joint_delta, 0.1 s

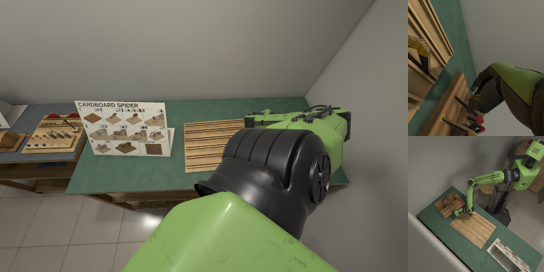R joints -40 59 85 -77 69, 115 -673 118, -65 -42 -63, 51 -86 4, 20, tips 15 29 124, 24 64 125, 7 65 125, -10 40 66. Torso joints 859. Base. Head -52 58. Camera 93 -55 800, 33 -42 -85, -79 -62 0

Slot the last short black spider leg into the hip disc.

R458523536552557499t500500500i500500500m500499500r500500499 B500500500 E500500
